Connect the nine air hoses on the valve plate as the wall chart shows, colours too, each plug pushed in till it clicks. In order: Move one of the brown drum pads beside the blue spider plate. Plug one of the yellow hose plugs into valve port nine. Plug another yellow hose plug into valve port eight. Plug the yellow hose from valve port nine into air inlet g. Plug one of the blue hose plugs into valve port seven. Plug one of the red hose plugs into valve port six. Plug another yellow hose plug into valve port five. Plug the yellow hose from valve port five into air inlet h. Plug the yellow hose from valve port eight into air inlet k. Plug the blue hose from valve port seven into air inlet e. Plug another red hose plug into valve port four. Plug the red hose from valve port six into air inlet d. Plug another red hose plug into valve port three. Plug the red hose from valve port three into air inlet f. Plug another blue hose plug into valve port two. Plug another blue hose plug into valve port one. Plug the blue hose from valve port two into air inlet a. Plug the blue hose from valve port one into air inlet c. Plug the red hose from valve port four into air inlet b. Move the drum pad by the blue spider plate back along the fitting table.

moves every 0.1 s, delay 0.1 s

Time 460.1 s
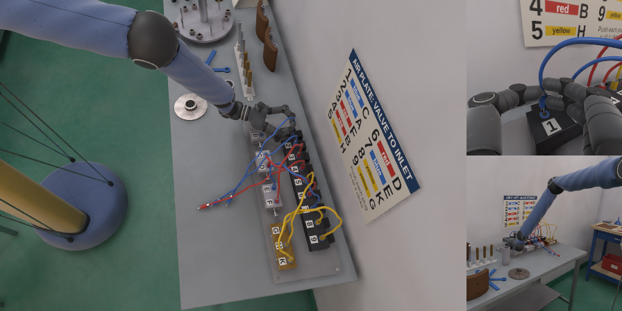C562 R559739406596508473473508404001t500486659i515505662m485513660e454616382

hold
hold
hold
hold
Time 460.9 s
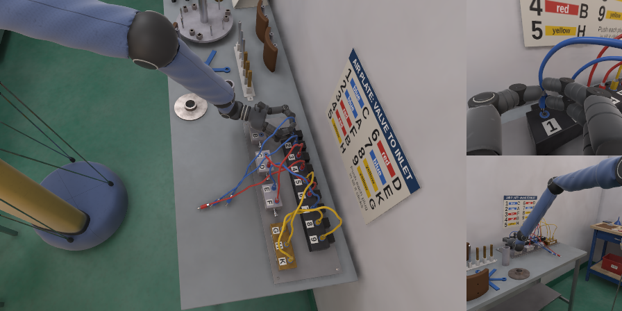C562 R559739406596508473473508404001t500486659i515505662m485513660e454616382

hold
hold
hold
hold
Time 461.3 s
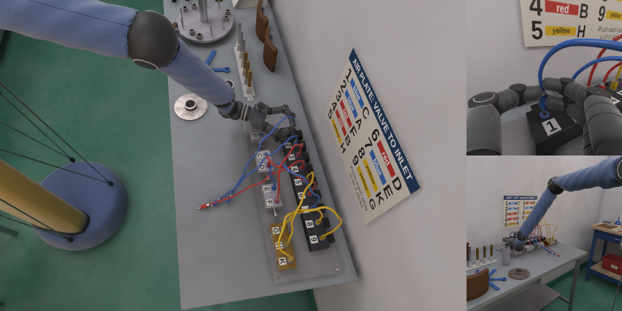C562 R560739406596508473473508404001t500486659i515506662m485513660e454616382

hold
R499499499499500501500
R499501498497500502500
R499501498496500503500
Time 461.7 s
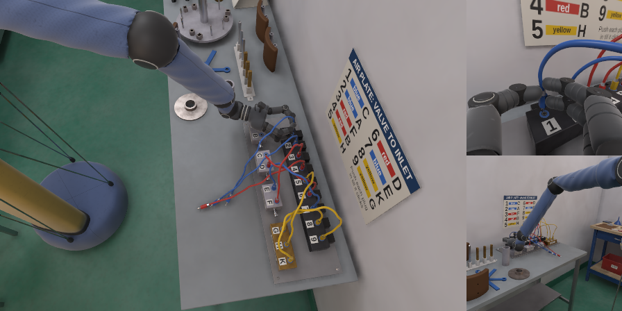C562 R560739406596509473473507404001t500486659i515506662m485513660e454616382

R499500498497500503500
R500500498498500502500
R500501499
R500501499
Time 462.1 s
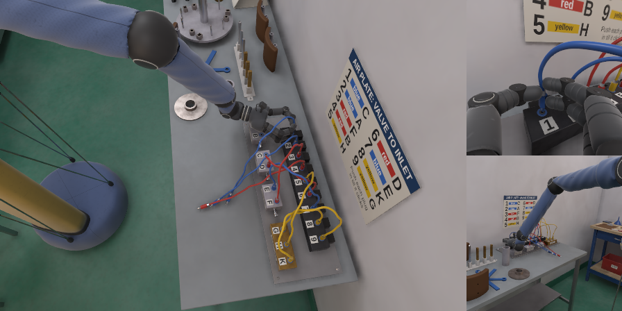C562 R560741405596511473473502404001t500486659i515506662m485513660e454616382

R499500499
R499500499
R499500499
R499500498
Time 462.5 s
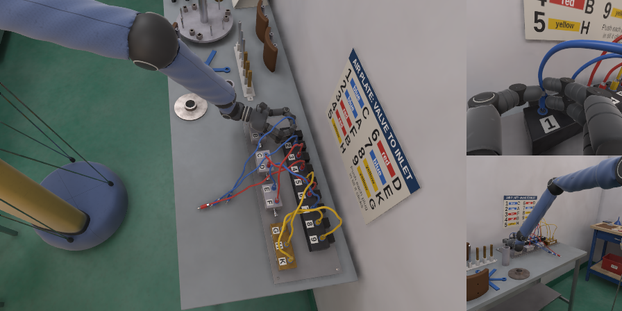C562 R560742405596511473473502404001t500486659i515506663m485513659e454617382

R499501498t500509495m500493497
R499501499t500510495m500492497
R499501499
hold
